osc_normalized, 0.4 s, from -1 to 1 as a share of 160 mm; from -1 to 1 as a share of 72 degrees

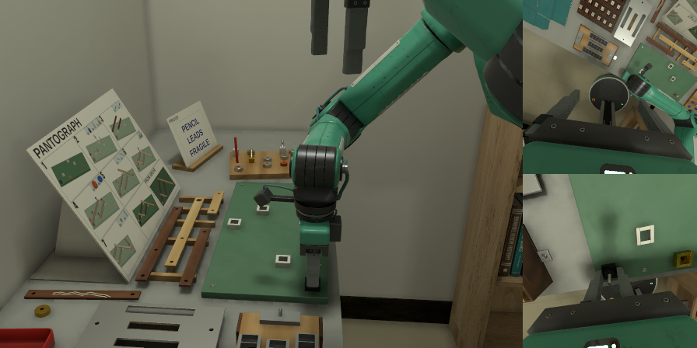R 466 -53 823, -1 -1 -100, -30 -95 1, 27. L 493 74 1237, 0 0 -100, 0 -100 0, 110. Base. Camera 723 698 1361, -20 -90 -40, -98 21 0

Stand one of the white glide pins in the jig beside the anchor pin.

[0.003, -0.049, 0.188, -0.001, 0.001, -0.014, 0.51, 0.000, 0.000, 0.000, 0.000, 0.000, 0.000, -1.00, 0.000, 0.000, 0.000]
